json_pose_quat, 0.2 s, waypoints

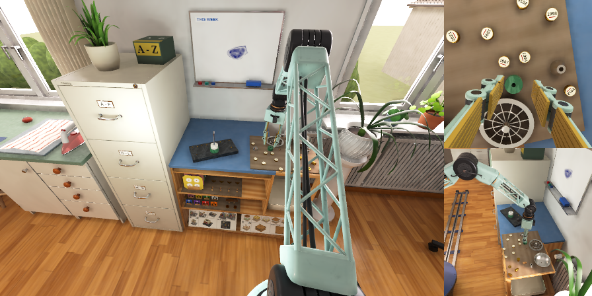R 735 -653 76, 0 2 -100, 87 50 1, 53. Base. Camera 53 163 817, 67 -42 -62, -54 -84 0
{"arm": {"position": [0.735, -0.653, 0.076], "rotation": [0.005, -0.499, -0.866, -0.009], "gripper": 0.053}, "base": [0.000, 0.000, 0.000]}

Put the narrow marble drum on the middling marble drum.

{"arm": {"position": [0.731, -0.661, 0.061], "rotation": [0.000, -0.500, -0.866, -0.001]}}
